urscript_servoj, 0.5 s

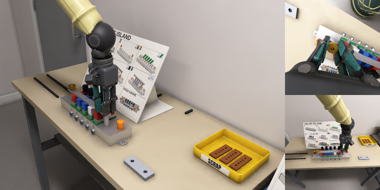R joints 144 -14 -35 127 51 -40 112, 546 -405 115, 0 0 -100, -1 100 0, 25. Torso joints 606. Camera 16 -1045 570, 66 60 -45, 67 -74 0
servoj([2.5117, -0.2484, -0.6193, 2.2186, 0.8986, -0.7033, 1.9518])
rq_move(198)
set_torso([0.606])

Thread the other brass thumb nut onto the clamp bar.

servoj([2.5047, -0.2458, -0.6211, 2.2180, 0.9054, -0.7054, 2.6400])
rq_move(175)
